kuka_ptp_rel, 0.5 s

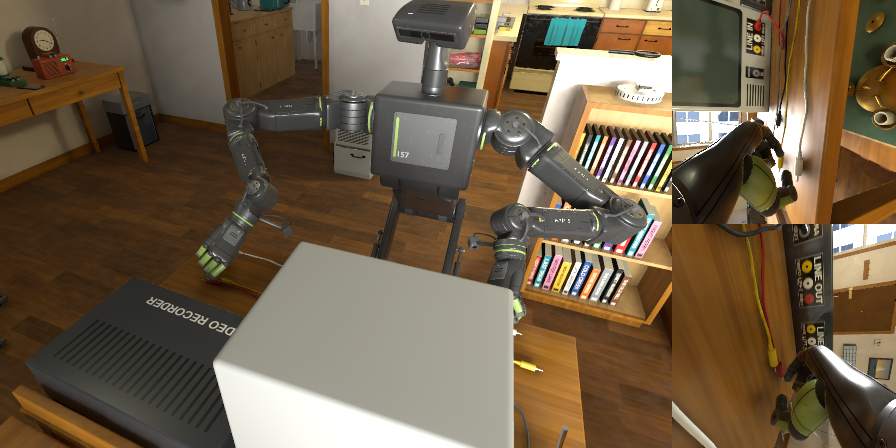R joints 93 62 -110 105 30 -63 38, 554 -395 817, 17 -62 -76, 97 26 1, 10, tips 17 29 106, 17 65 108, 7 43 74, -10 40 66, -21 39 60. L joints 41 58 -51 127 19 -80 15, 484 287 824, 33 55 -76, -86 51 -1, 10, tips 17 -29 106, 18 -65 108, 6 -43 74, -10 -40 66, -21 -39 60. Torso joints 307. Base. Camera 1121 150 1453, -77 -30 -57, -36 93 0

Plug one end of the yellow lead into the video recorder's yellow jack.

R: PTP_REL {A1 -2.10, A2 -1.02, A3 -0.05, A4 -2.35, A5 -1.49, A6 1.73, A7 1.08}
L: PTP_REL {A1 -1.07, A2 -0.72, A3 -0.83, A4 -0.70, A5 -2.28, A6 0.16, A7 0.68}
